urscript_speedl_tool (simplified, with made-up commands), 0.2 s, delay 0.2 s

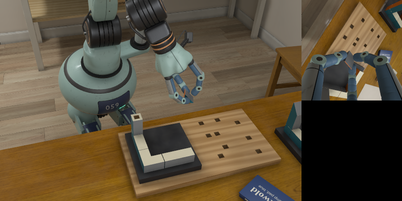R 105 514 664, 45 89 -4, 36 -22 -91, 20, tips 0 -20 146, 10 6 143, -18 12 146. Base. Camera 658, 0 63 78, 100 -1 0

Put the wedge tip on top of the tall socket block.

speedl(in_tool([-0.160, 0.078, -0.089, -0.59, -0.36, 1.35]), a=5)
rq_move(246)
set_thumb([0.000, 0.000, 0.000])
set_index([0.000, 0.000, 0.000])
set_middle([0.000, 0.000, 0.000])
set_base([0.000, 0.000, 0.00])
